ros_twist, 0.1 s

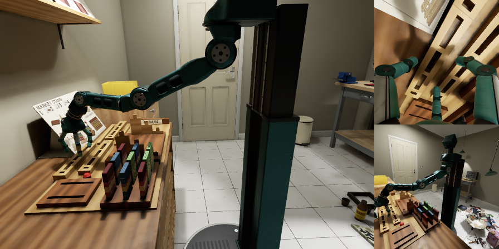R 704 -127 70, 0 0 -100, -100 4 0, 89, tips 0 -53 153, 46 27 153, -46 26 153. Base. Camera 251 776 472, -5 -95 -32, -100 6 -3

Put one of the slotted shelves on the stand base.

twist: {linear: {x: 0.001, y: 0.000, z: -0.010}, angular: {x: 0.00, y: 0.00, z: 0.00}}
gripper: {position: 0.090}
thumb: {thumb_x: 0.000, thumb_y: 0.000, thumb_z: 0.000}
index: {index_x: 0.000, index_y: 0.000, index_z: 0.000}
middle: {middle_x: 0.000, middle_y: 0.000, middle_z: 0.000}
cmd_vel: {linear: {x: 0.000, y: 0.000}, angular: {z: 0.00}}
